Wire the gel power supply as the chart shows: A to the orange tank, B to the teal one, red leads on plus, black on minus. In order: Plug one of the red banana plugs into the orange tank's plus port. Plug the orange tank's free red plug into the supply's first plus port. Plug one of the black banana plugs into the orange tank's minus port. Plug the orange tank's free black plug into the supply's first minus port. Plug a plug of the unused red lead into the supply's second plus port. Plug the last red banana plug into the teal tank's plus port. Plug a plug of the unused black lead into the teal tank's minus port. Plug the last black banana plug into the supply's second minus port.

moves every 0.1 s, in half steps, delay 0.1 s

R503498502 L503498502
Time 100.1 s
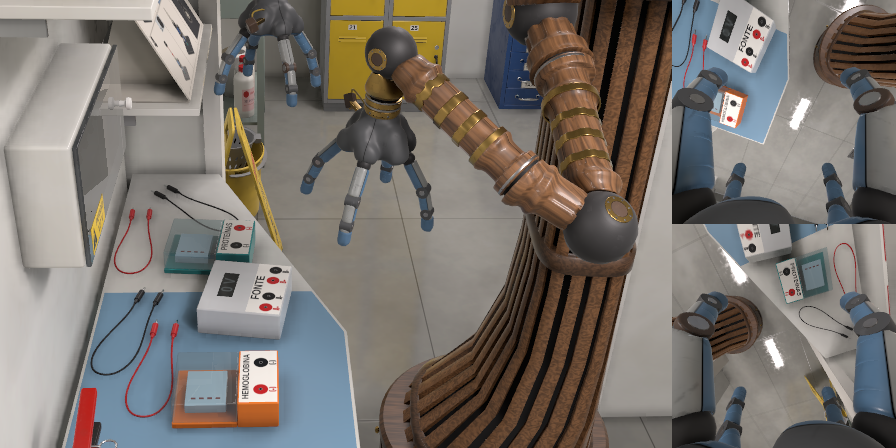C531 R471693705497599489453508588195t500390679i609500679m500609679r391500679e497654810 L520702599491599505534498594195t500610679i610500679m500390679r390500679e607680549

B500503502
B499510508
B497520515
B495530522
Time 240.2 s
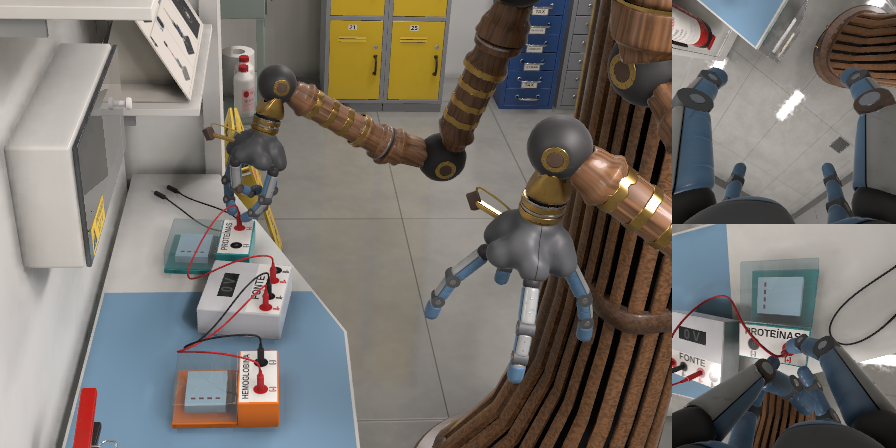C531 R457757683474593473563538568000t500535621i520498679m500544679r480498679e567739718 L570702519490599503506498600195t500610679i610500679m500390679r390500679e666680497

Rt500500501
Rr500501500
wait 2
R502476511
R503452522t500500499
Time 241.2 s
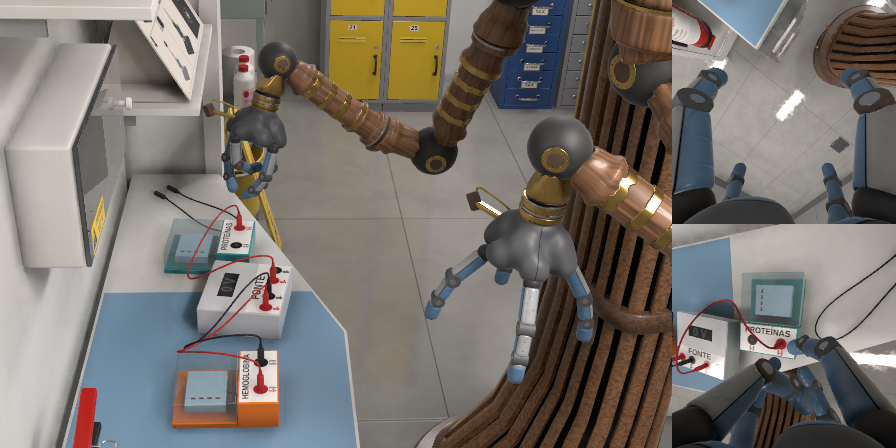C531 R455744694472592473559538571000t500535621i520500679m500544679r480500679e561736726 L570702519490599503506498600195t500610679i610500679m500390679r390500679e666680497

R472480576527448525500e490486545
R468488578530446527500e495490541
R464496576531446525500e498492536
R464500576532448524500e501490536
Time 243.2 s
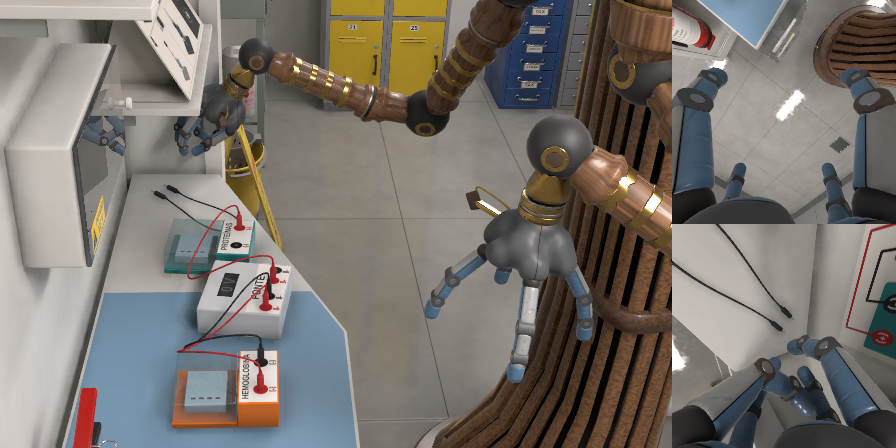C531 R423754747445583498437460567000t500535622i520500679m500544679r480500679e561727751 L570702519490599503506498600195t500610679i610500679m500390679r390500679e666680497

hold
hold
R503498500t500500499
Rt500500498
hold
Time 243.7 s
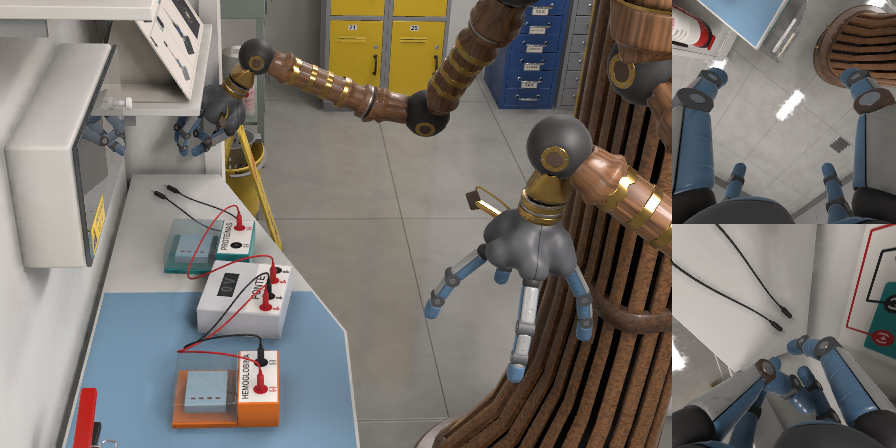C531 R423754747445583498437460567000t500535621i520500679m500544679r480500679e561727751 L569702519490599503506498600195t500610679i610500679m500390679r390500679e666680497

Rt500499500
Rt500500502
hold
R498500499501500498500t500500501
R494504495500500493500
R488508493500500490500
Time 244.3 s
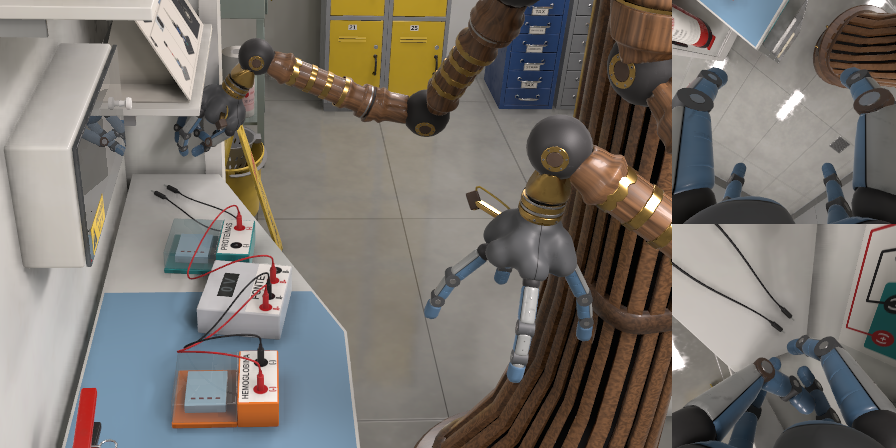C531 R423754746445584498437460567000t500534622i520500679m500544679r480500679e560727751 L570702519490599503506498600195t500610679i610500679m500390679r390500679e666680497

R482514491500498490500t500500499
R481518489500498490500t500500498
R485522489500498490500t500500499
R488524493500498493500
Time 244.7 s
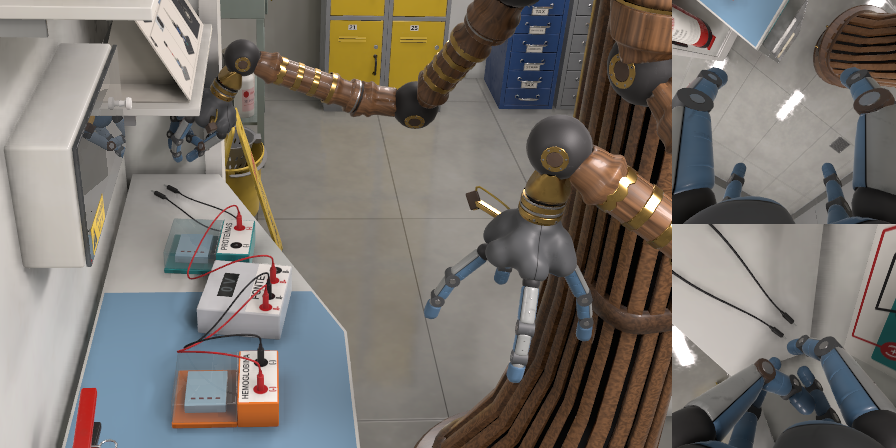C531 R419757744452588498434465566000t500534621i520500679m500544679r480500679e553723754 L569702519490599503506498600195t500610679i610500679m500390679r390500679e666680497

R490526493499498494500t500500501
R494526495499498494500
R494526495500498493500e478484506
R492530497499498487500
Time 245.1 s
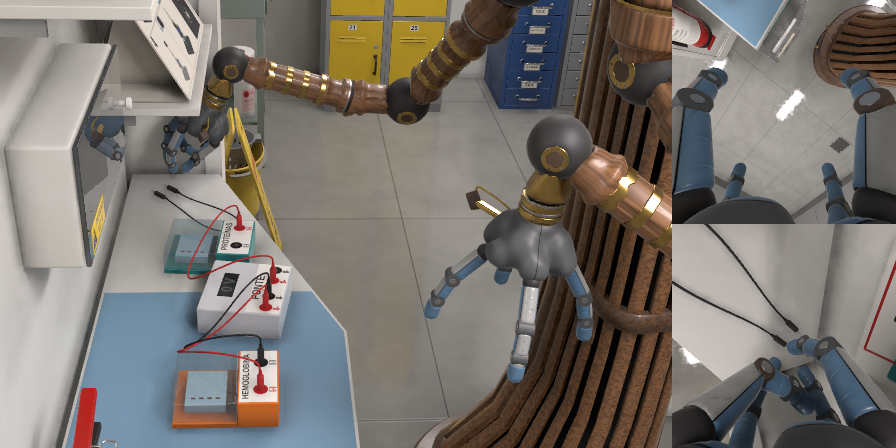C531 R416763742457590497431469565000t500534621i520500679m500544679r480500679e549721754 L570702519490599503506498600195t500610679i610500679m500390679r390500679e666680497

R491534498501498478500
R491532498502500470500t500500499
R493524500503500462500
R494516501503500462500
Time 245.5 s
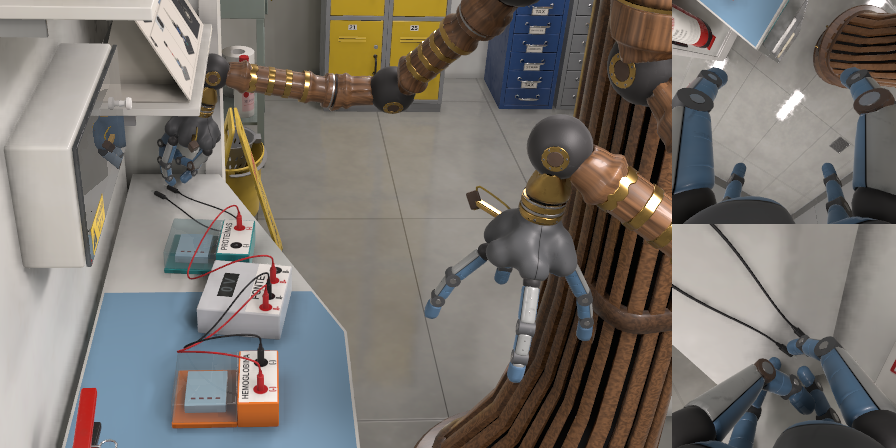C531 R415771742472596498426480564000t500534621i520500679m500544679r480500679e538714755 L570702519490599503506498600195t500610679i610500679m500390679r390500679e667680497

R497512500501500471500
R500510500500500483500t500500501
R503510500
R504508501
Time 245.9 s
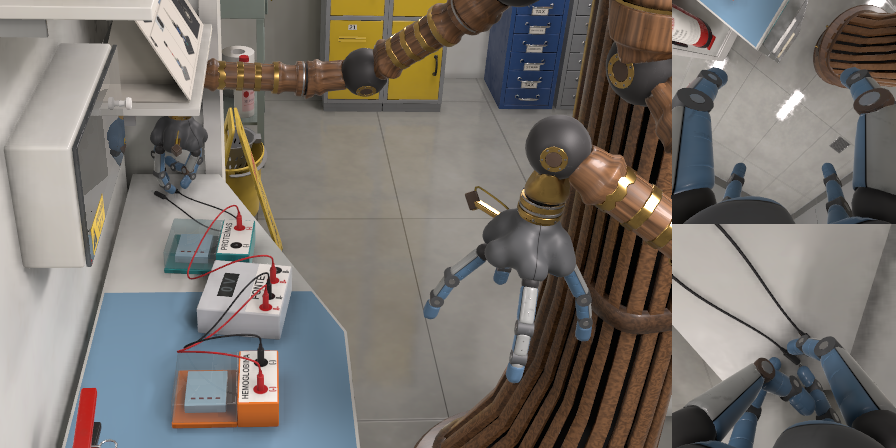C531 R414775742494600499423496564000t500534621i520500679m500544679r480500679e523703752 L569702519490599503506498600195t500610679i610500679m500390679r390500679e667680497

hold
R502502501m501501499
Rt500500499
hold
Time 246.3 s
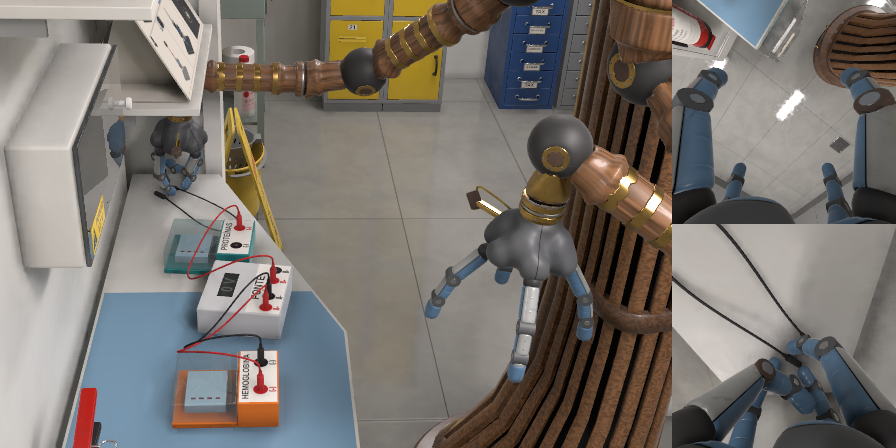C531 R414776742494600499423496564000t500534622i520500679m500544679r480500679e523703752 L570702519490599503506498600195t500610679i610500679m500390679r390500679e667680497

Rm500501500
Rm500501501
Rt500500501m499500502
hold
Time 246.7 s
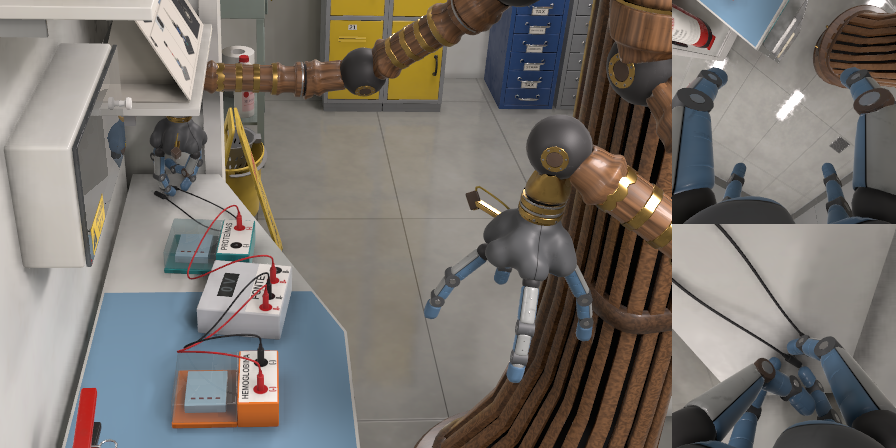C531 R414776742494600499423496564000t500534621i520500679m500545678r480500679e523703752 L569702519490599503506498600195t500610679i610500679m500390679r390500679e667680497

Ri494500500r506500500
hold
Ri494500499m499499499r506500499
Rt500500499i492500498r508500498
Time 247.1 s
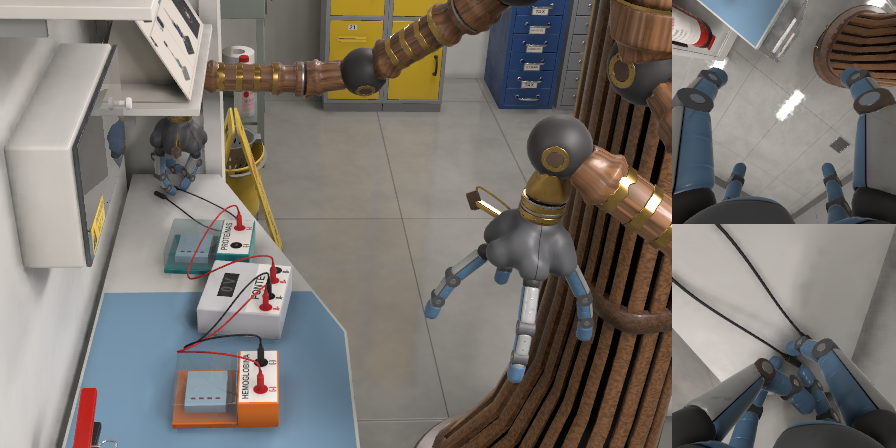C531 R414776742493600499423496564000t500534622i516500679m500545680r484500679e523703752 L570702519490599503506498600195t500610679i610500679m500390679r390500679e667680497

Ri491500497m499500498r508500497
Ri492500497r509500497
Ri489500495r510500496
Rt500500501i488500493m501500501r511500495
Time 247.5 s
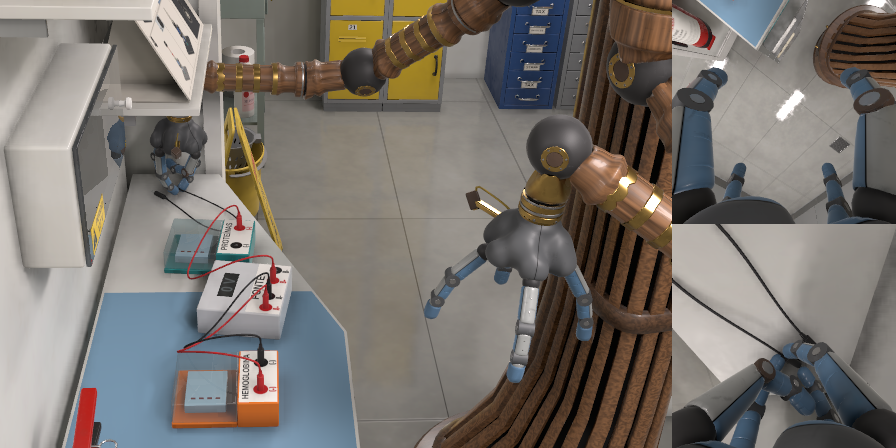C531 R414776742494600499423496564000t500534621i511500679m499545678r488500679e523703752 L569702519490599503506498600195t500610679i610500679m500390679r390500679e667680497

Ri487500492m502499502r513500492
Ri487501492m502497502
hold
hold
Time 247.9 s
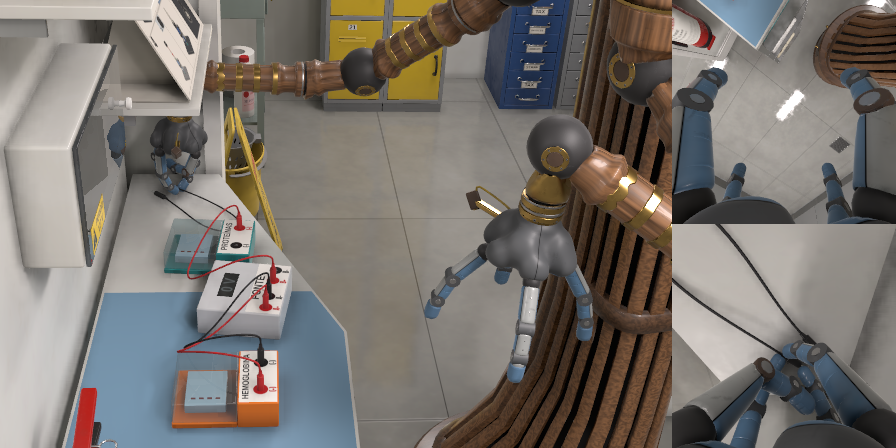C531 R414776742494600499423496564000t500534622i511500679m500544679r489500679e523703752 L570702519490599503506498600195t500610679i610500679m500390679r390500679e667680497

hold
R503498500499500504500
R504492501499500512500
R506480502498500523500i491500495m499502499r509500495
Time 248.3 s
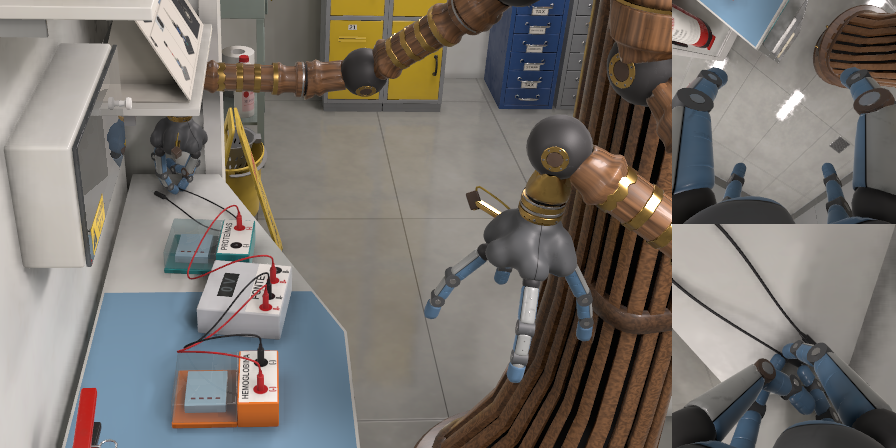C531 R414776742492600499424495564000t500534622i511500679m501543680r489500679e524704752 L569702519490599503506498600195t500610679i610500679m500390679r390500679e667680497

R508468503497500535500i487500492m498505498r513500492e575552520
R510458503496500542500e591560515
R509450502497500545500i487501492m500501500
R509440502496500542500
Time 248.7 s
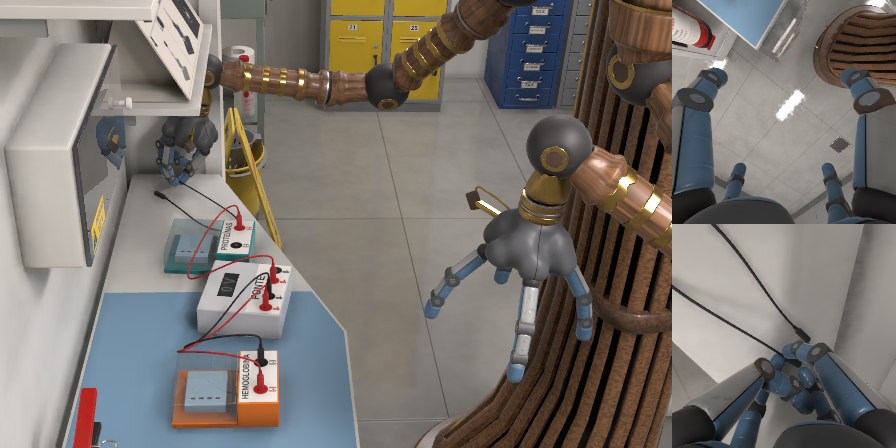C531 R415770742469595498427478564000t500534622i510500678m499547678r489500679e540715756 L570702519490599503506498600195t500610679i610500679m500390679r390500679e667680497

R507436500497500535500m501498501
R508436499499500519500
R512436494497502508500e504498508
R523430479483512503500e502500504
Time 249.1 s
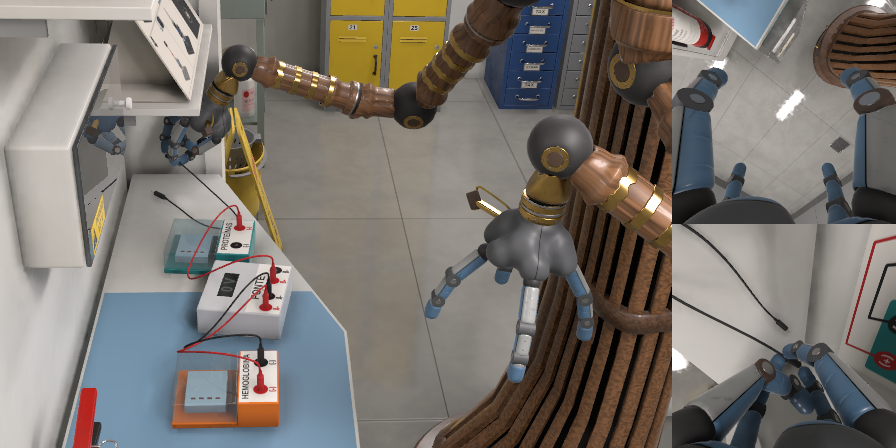C531 R416756741448585496434463565000t500534622i510500678m500546679r489500679e553724753 L570702519490599503506498600195t500610679i610500679m500390679r390500679e666680497

R536426464466524500500e509510487
R549436449452534497500e518522469
R558452438446538495500e529532454
R561468431445538494500e536538444
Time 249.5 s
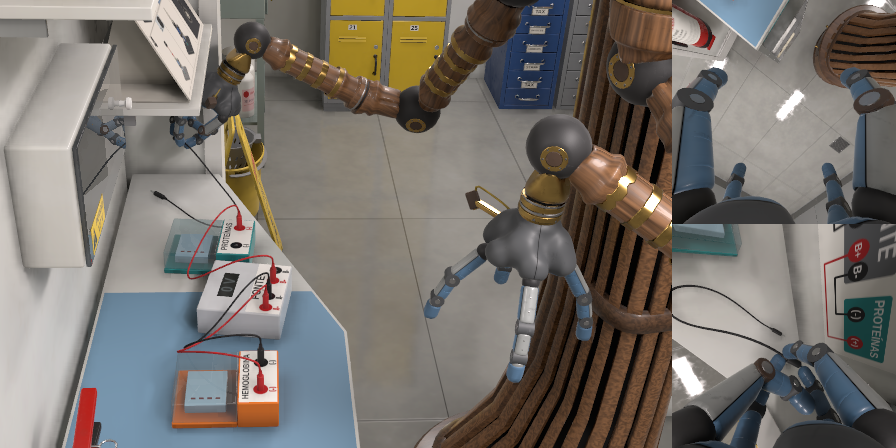C531 R425740732445582484450483585000t500534622i510500678m500545679r489500679e558728747 L569702519490599503506498600195t500610679i610500679m500390679r390500679e666680497

R562480426444538491500
R562490426443536486500
R563496425442534485500
R563504425443532483500
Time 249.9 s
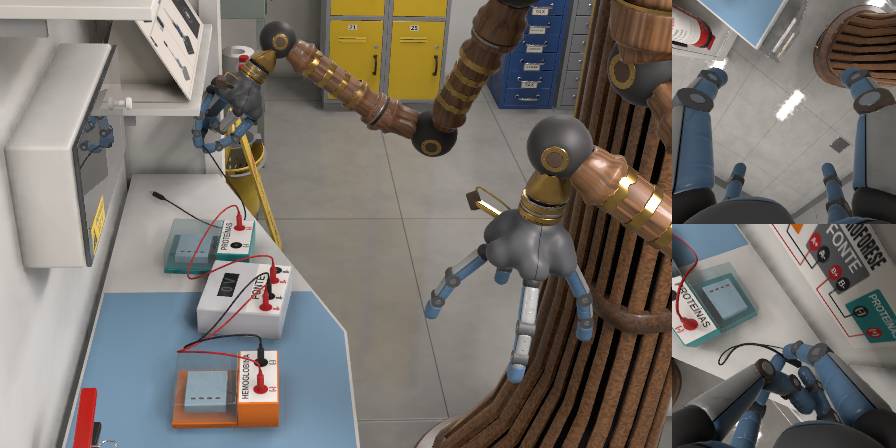C531 R436736718444577469473518594000t500534622i510500678m500545679r489500679e565735736 L570702519490599503506498600195t500610679i610500679m500390679r390500679e666680497

R563510425444532479500
R562514426443530476500
R562518426443530476500
R560522425444528471500
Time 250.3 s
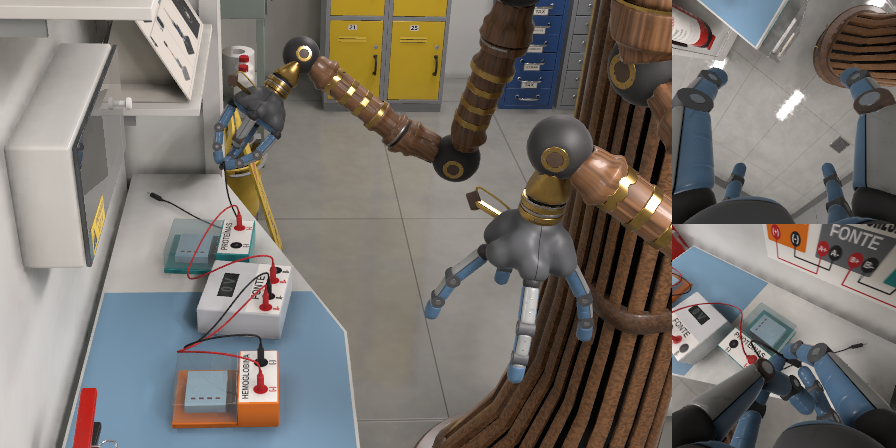C531 R449737700445568452501558581000t500534622i510500678m500545679r489500679e577741719 L570702519490599503506498600195t500610679i610500679m500390679r390500679e666680497

R558526428445524470500
R552528436455518474500
R545530449465514480500e546498427
R533530462481508489500
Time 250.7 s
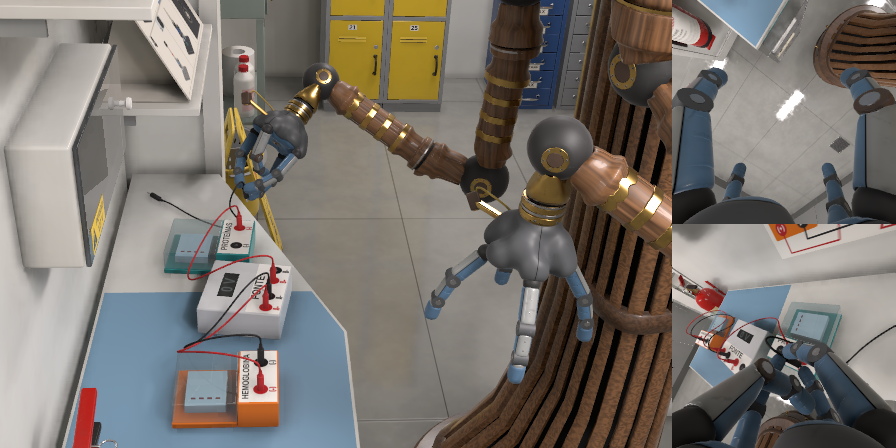C531 R462742684447557438528581551000t500534622i510500678m500545679r489500679e591743701 L570702519490599503506498600195t500610679i610500679m500390679r390500679e666680497

R522526477494502495500
R513518489
R504508498
R502502501
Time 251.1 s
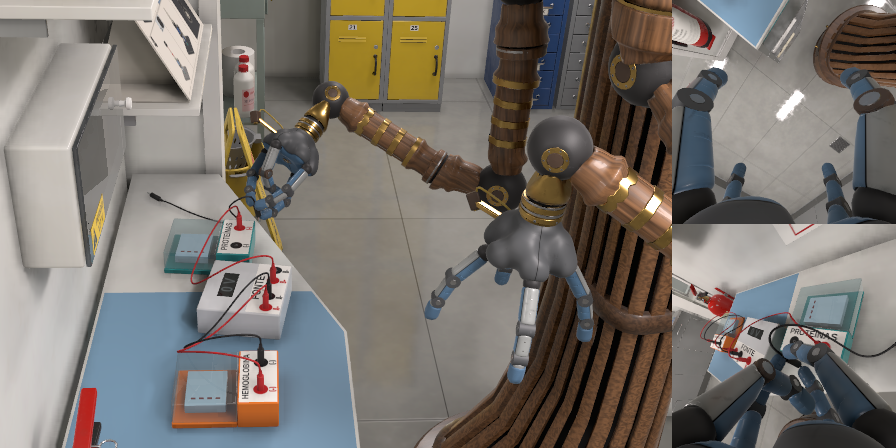C531 R467748677447555435535584542000t500534622i510500678m500545679r489500679e597742691 L570702519490599503506498600195t500610679i610500679m500390679r390500679e666680496

hold
hold
hold
hold
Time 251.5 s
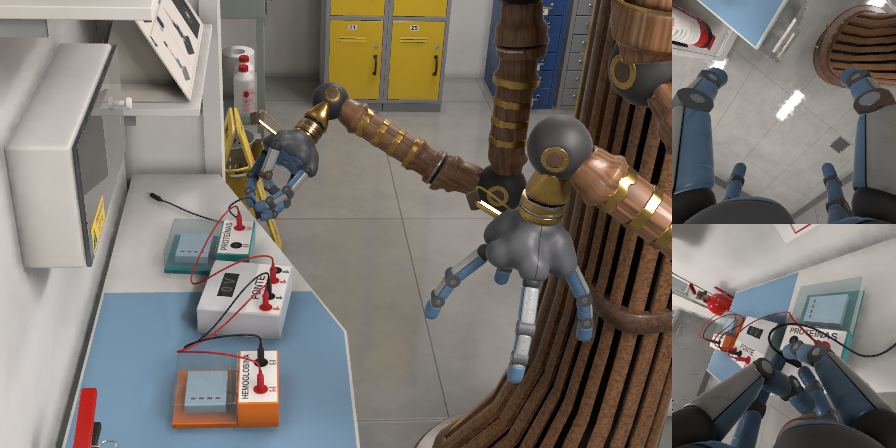C531 R467748677448555435535584542000t500534622i510500678m500545679r489500679e597742691 L570702519490599503506498600195t500610679i610500679m500390679r390500679e666680496

Rt500500499i490499495m500494500r510499495
Ri487499492r513499492
hold
Ri487500492m500495499r513500492
Rt500500501i487501492m500495499
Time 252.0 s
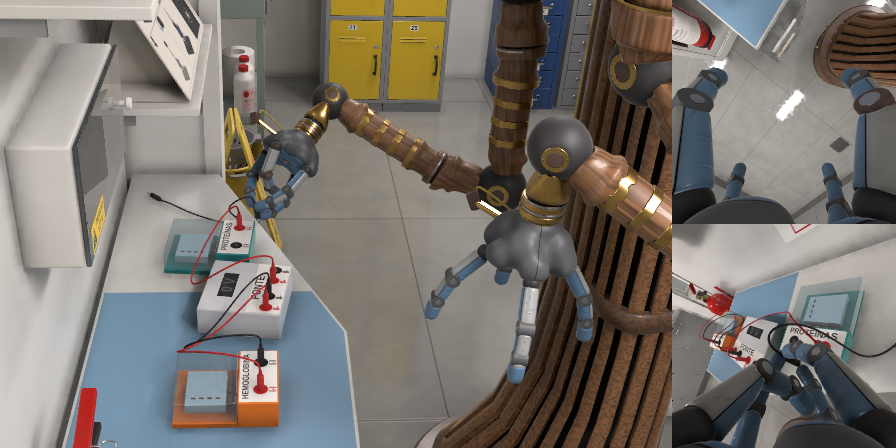C531 R467748677448555435535584542000t500534621i510499678m500541679r489499679e597742691 L570702519490599503506498600195t500610679i610500679m500390679r390500679e666680496

Ri487502492m500495498r513501492
hold
hold
hold
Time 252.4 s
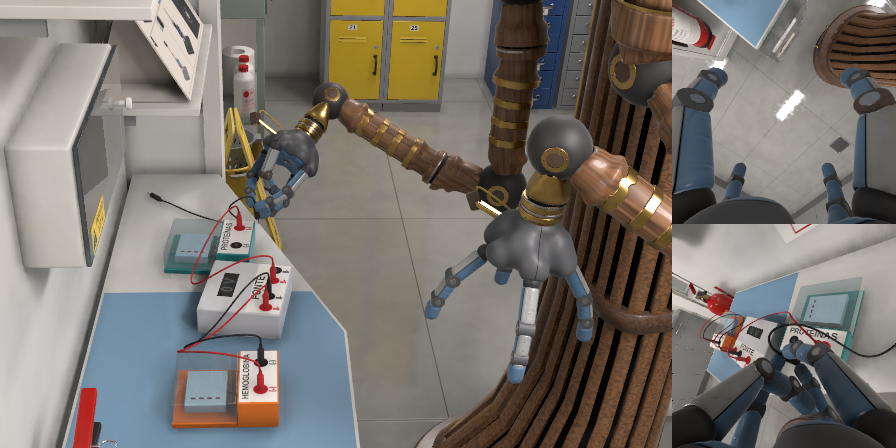C531 R467748677448555435535584542000t500534622i510500678m500537678r489500678e597742691 L570702519490599503506498600195t500610679i610500679m500390679r390500679e666680496

hold
R485500484
R467500464
R460504456500500497500
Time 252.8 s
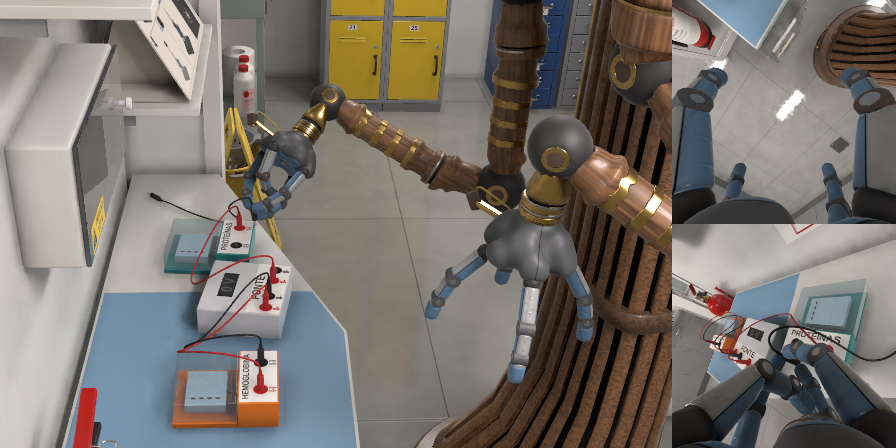C531 R464748674448555435535584542000t500534622i510500678m500537678r489500678e596742692 L570702519490599503506498600195t500610679i610500679m500390679r390500679e666680496

R462506457
R470510466
R481510476
R491510488
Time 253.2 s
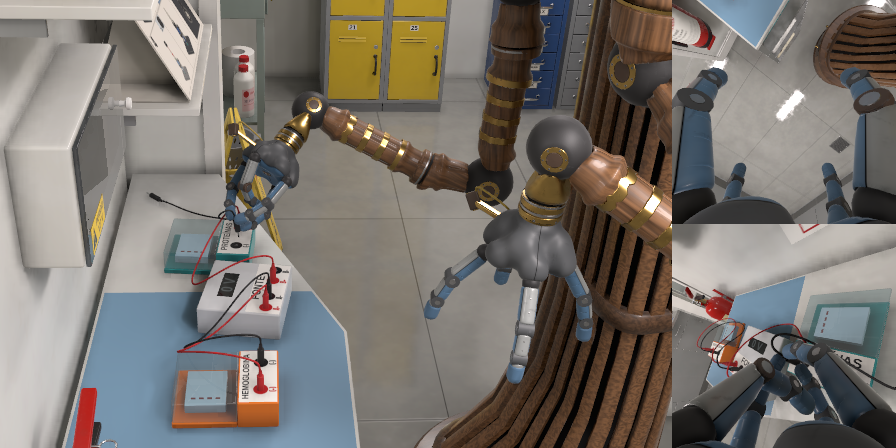C531 R457750666449556434536583542000t500534622i510500678m500537678r489500678e591743699 L569702519490599503506498600195t500610679i610500679m500390679r390500679e666680496

R498510496
R502508501
R500506503
hold
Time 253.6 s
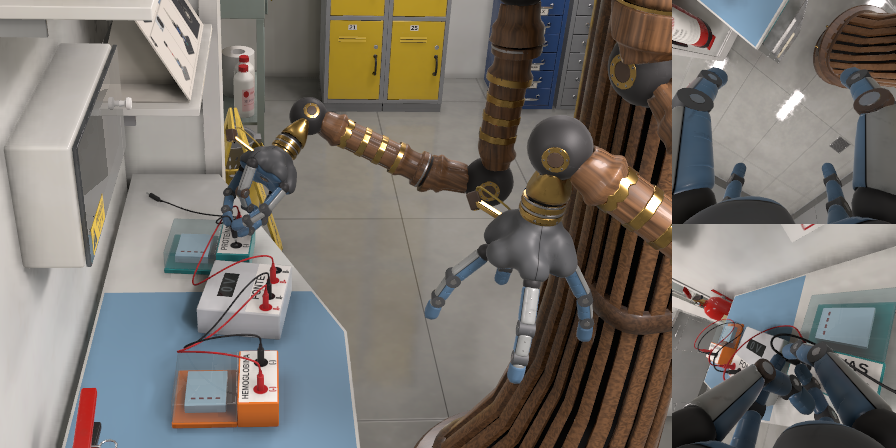C531 R456752664449555435536583542000t500534622i510500678m500537678r489500678e591743699 L570702519490599503506498600195t500610679i610500679m500390679r390500679e666680497

hold
hold
hold
R503500502
R503502502
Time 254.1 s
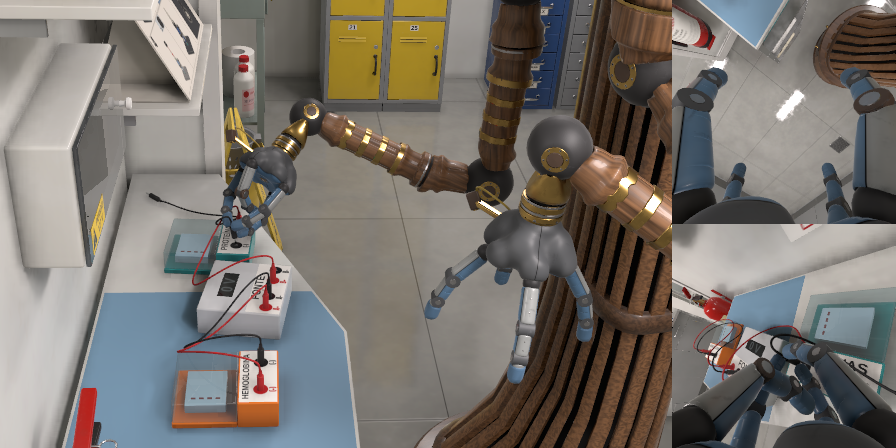C531 R456753664448555435536583542000t500534622i510500678m500537678r489500678e591743699 L570702519490599503506498600195t500610679i610500679m500390679r390500679e666680497

R503504502
R502506504501500498500
R502506504505500494500
R500504503508500493500
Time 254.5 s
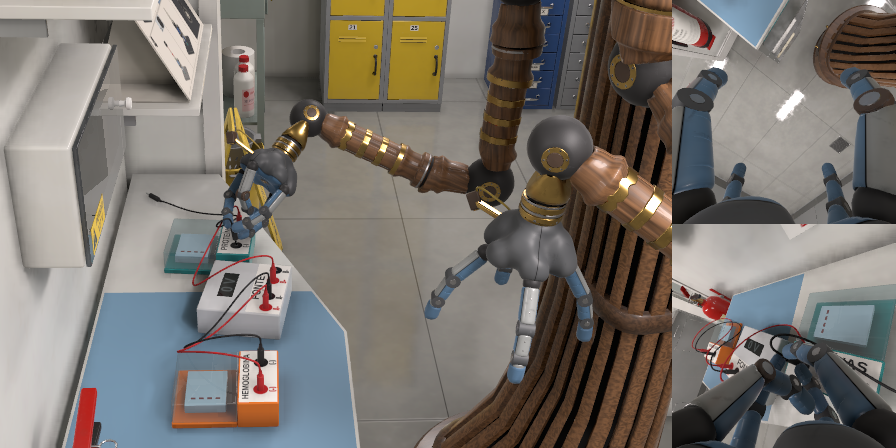C531 R456754665449556435537583543000t500534622i510500678m500537678r489500678e592743698 L570702519490599503506498600195t500610679i610500679m500390679r390500679e666680497

R500502503
R503502502503500500500
hold
hold
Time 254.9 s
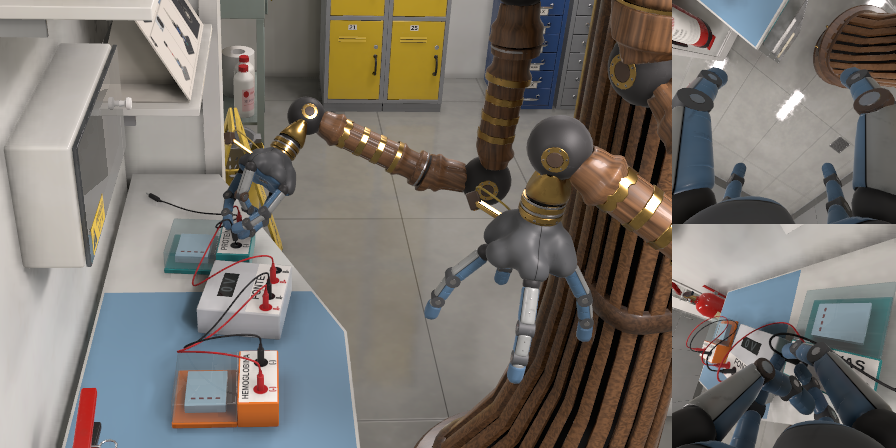C531 R456755665450560437539580546000t500534622i510500678m500536677r489500678e590743700 L570702519490599503506498600195t500610679i610500679m500390679r390500679e666680497

R500498503
R502498504501500498500
R505500506506500495500
R508502509513500492500
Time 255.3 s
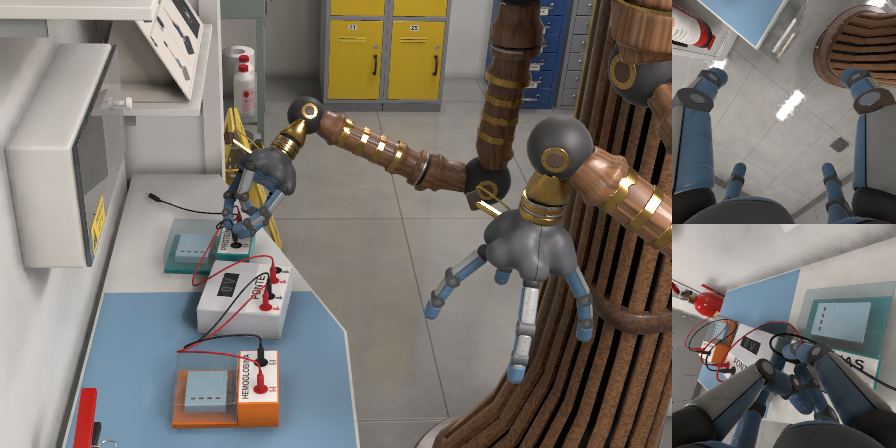C531 R456754665451561438539579547000t500534622i510500678m500535677r489500678e590743700 L570702519490599503506498600195t500610679i610500679m500390679r390500679e666680497

R507502508519498487500
R503502502526498482500
R498502499528500478500
R497504498529500477500
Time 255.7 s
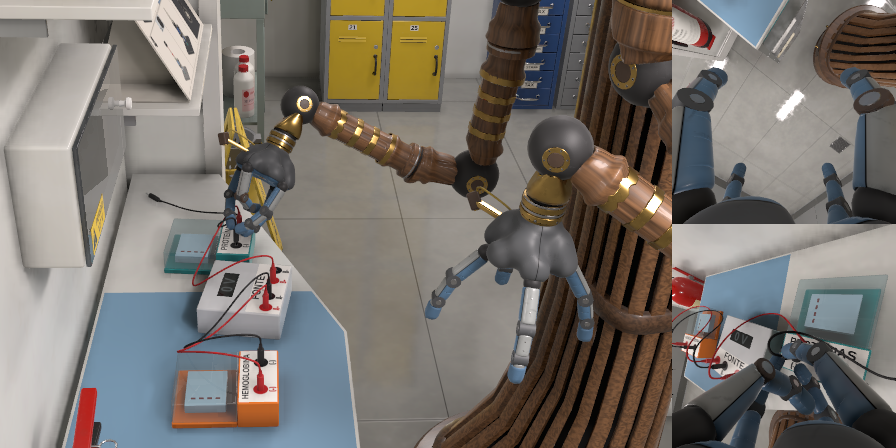C531 R457755666460577450548564560000t500534622i510498678m500535677r489498678e581742710 L570702519490599503506498600195t500610679i610500679m500390679r390500679e666680496

R497506498527500477500e419480567
R498506499525500479500
R500508503523500482500
R503510500519498484500
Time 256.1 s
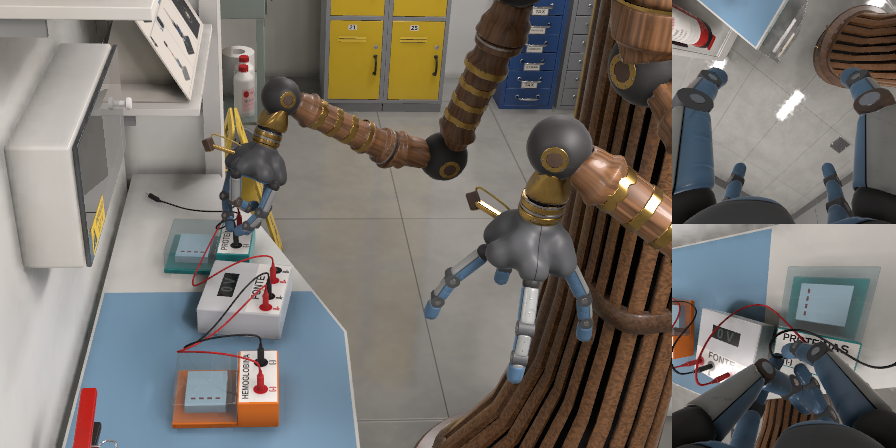C531 R457756666471589465556545569000t500534622i510498678m500535677r489498678e568739720 L569702519490599503506498600195t500610679i610500679m500390679r390500679e666680497

R502514501t500500499i494502498m500505502r507503497
R500518503504500495500i490505495r511507495
R504520505i489508494r511509494
R505518504t500500501i488509493m500501500r512509493
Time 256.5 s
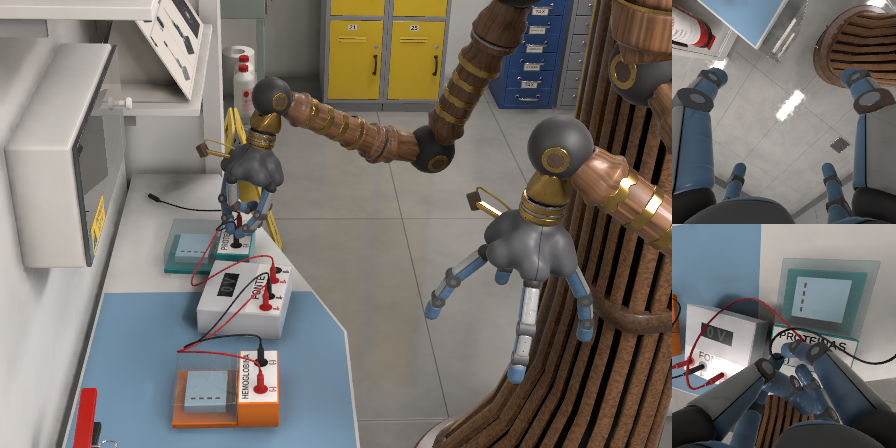C531 R457758666476593471558538572000t500534621i510497678m500539679r489497679e561736723 L570702519490599503506498600195t500610679i610500679m500390679r390500679e666680497

Ri487509492r513509492
R503514502
R502506501
R500498500
